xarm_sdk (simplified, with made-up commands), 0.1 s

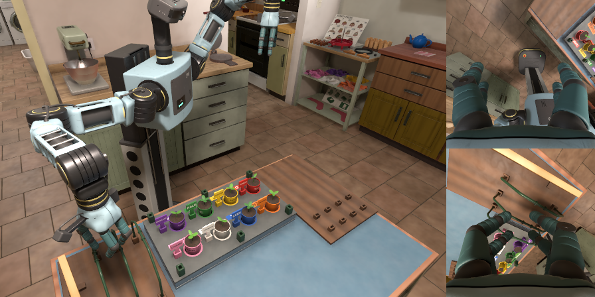R 201 -652 224, -2 0 -100, -98 18 2, 27, tips 19 -22 131, 19 21 131, -19 21 131, -19 -21 131. L 415 185 464, 0 0 -100, 0 -100 0, 112, tips 19 66 131, 19 -66 131, -19 -66 131, -19 66 131. Base. Camera 555 -958 753, -22 79 -57, 96 28 1
right.set_servo_cartesian([201.1, -652.3, 223.6, 178.8, -0.2, -100.5])
right.set_gripper_position(204)
right.move_thumb(18.6, -21.5, 130.7)
right.move_index(18.6, 21.5, 131.1)
right.move_middle(-18.6, 20.9, 130.7)
right.move_ring(-18.6, -21.0, 130.5)
left.set_servo_cartesian([414.7, 185.4, 464.3, -180.0, 0.1, 0.0])
left.set_gripper_position(850)
left.move_thumb(18.6, 66.1, 131.0)
left.move_index(18.6, -66.1, 131.0)
left.move_middle(-18.6, -66.1, 131.0)
left.move_ring(-18.6, 66.1, 131.0)
base.move(0.0, 0.0, 0.0)

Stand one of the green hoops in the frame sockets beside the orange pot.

right.set_servo_cartesian([205.5, -635.5, 220.2, 179.1, 0.3, -87.7])
right.set_gripper_position(205)
right.move_thumb(18.6, -21.8, 130.7)
right.move_index(18.6, 22.5, 131.1)
right.move_middle(-18.6, 22.0, 130.6)
right.move_ring(-18.6, -22.0, 130.4)
left.set_servo_cartesian([414.8, 185.4, 464.2, -179.9, 0.1, 0.0])
base.move(0.1, 0.1, 0.0)
